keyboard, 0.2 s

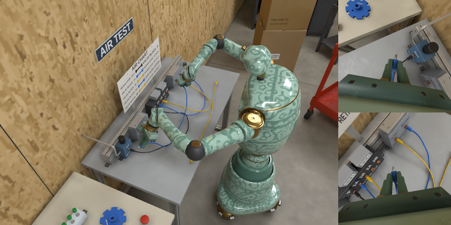R 25 1190 1396, -20 86 47, 91 -1 41, 13. L -212 1191 911, -47 86 -22, -42 0 91, 13. Base. Camera 1358, -4 72 69, 100 6 0

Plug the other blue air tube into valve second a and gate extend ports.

R> a15 f4 s4 q7 x13 L> d9 f4 w40 e8 x13
